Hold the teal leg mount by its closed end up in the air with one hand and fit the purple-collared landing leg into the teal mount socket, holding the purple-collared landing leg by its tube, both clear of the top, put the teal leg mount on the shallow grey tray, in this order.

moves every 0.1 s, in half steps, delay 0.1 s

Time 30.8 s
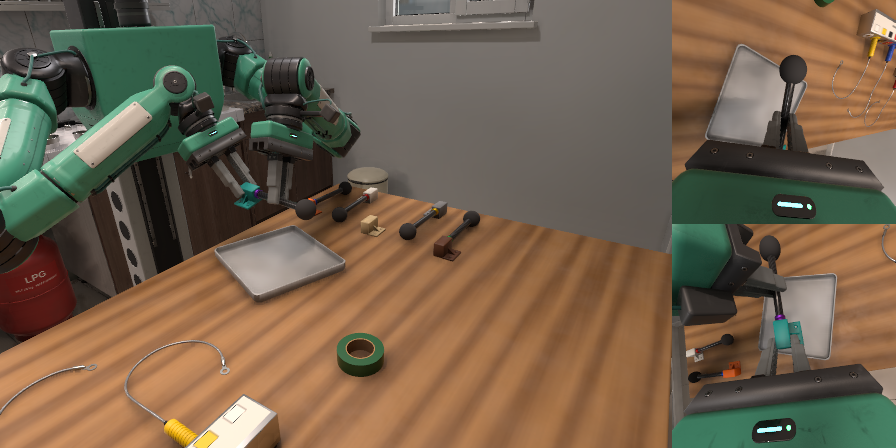C525 R455571443554581478437521425020e363569403 L473571427489590457441459430011e496565531

L508498490
L512496490
L509496494
L506496499
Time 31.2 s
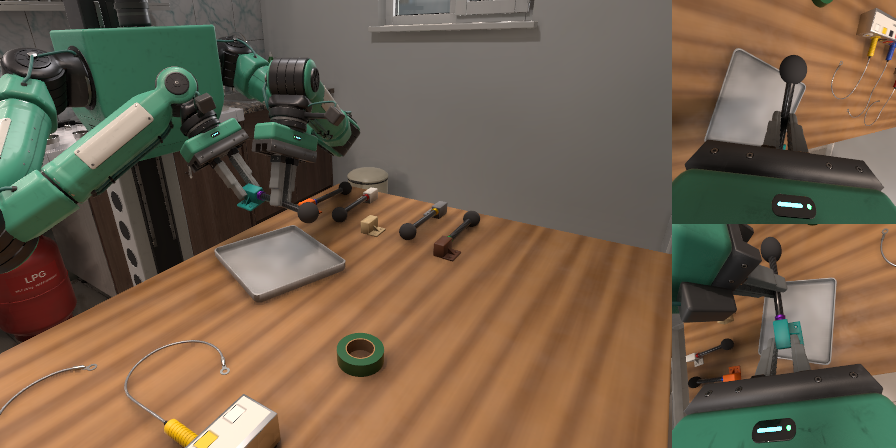C525 R457571441554580476436521426020e364569403 L474571425487590458440459431011e496563530

hold
hold
L498498502
hold
L500498502
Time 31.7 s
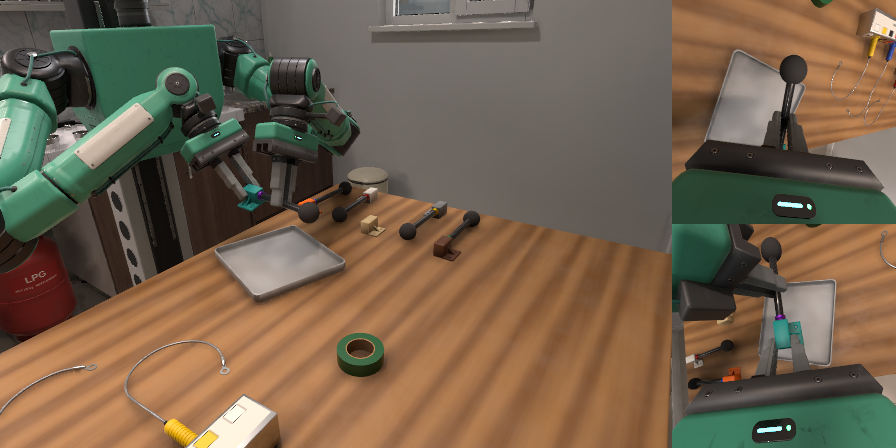C525 R457571441555580476436521426020e363569403 L474571425487590458440459431011e496563530

hold
L498498502
hold
hold
L500498502
hold
L498498502
L498498502
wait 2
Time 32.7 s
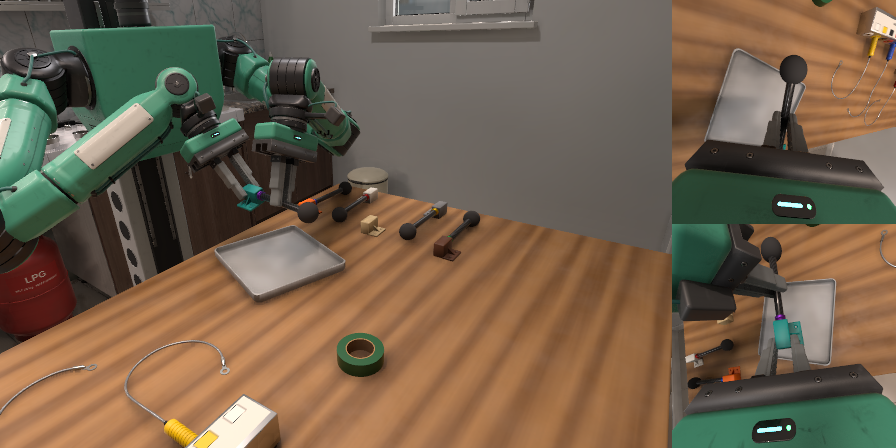C525 R457571441555580476436521426020e363569403 L474571425487590458440459431011e496563530

L500498502500500500525
hold
hold
L498498502
L501490504
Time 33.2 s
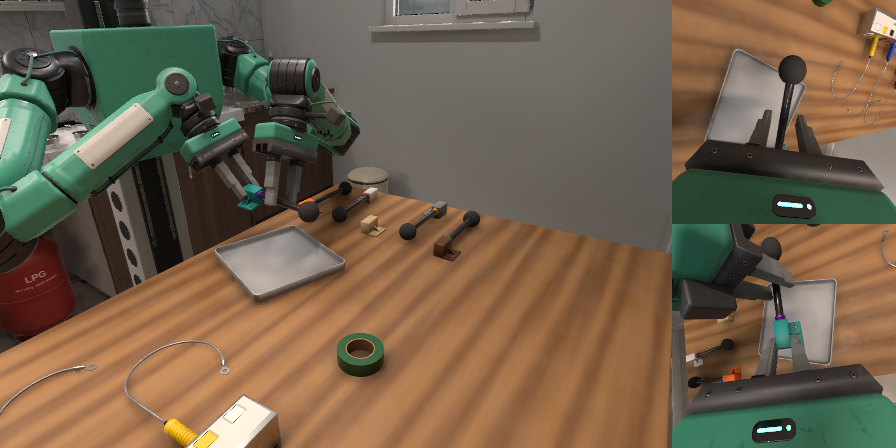C525 R457571441555580476437521425020e363569403 L474571425487590458440459431036e496563530

L508474511
R498502500498498500500 L524456518499498496500
R493512493494490503500 L544446528500496490500
R488522488491482506500 L565446531501496482500
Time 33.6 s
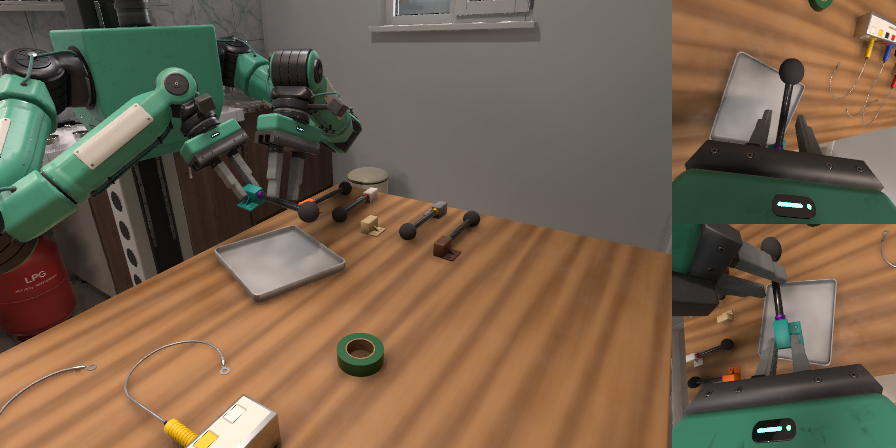C525 R457571441555580476437521425020e363569403 L476566427488590458440460431036e498561530

R483530485487476506500 L584458525503494471500
R483534487485472507500 L585474519502494469500
R486540488487470506500 L572486513501494473500
R490544492487470506500 L549492509501496482500
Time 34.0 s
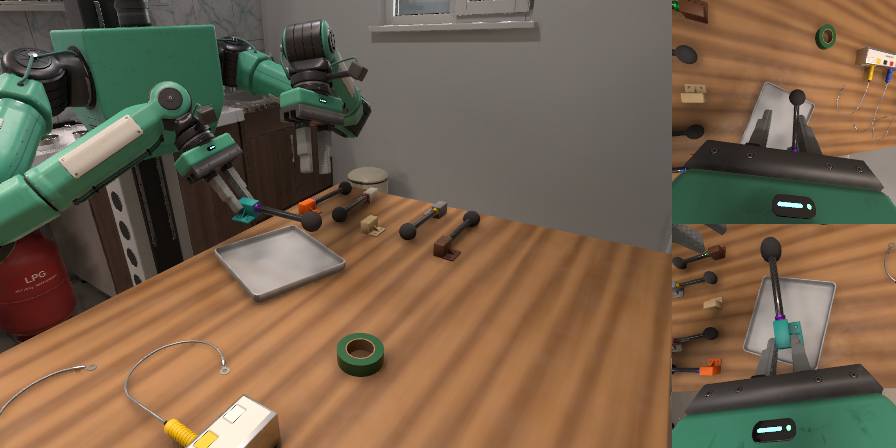C525 R454577438555581478450511414020e355568400 L492558432506591459437472428036e504552534

R493544493485470507500 L523496506
R495546497487474506500 L505498503
R496550499493484503500
R496550501496492503500
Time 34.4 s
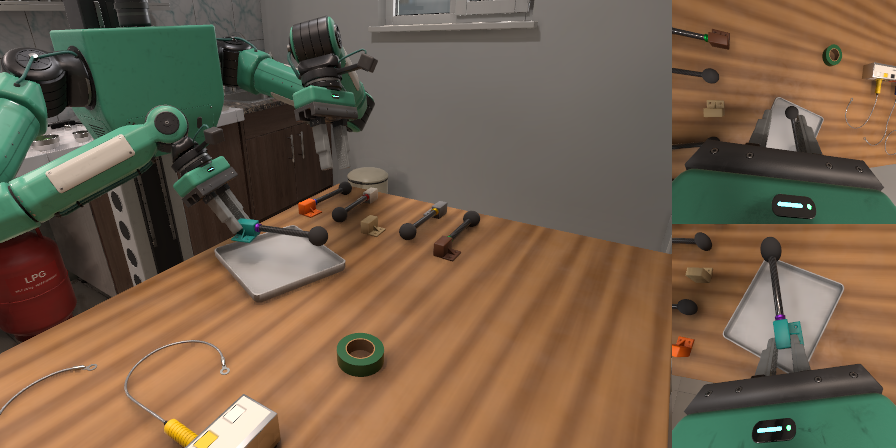C525 R453587436555582482469501405020e347568399 L499557433514591460436477427036e506550536

R498542500
R500534502
R500522502
R498510502
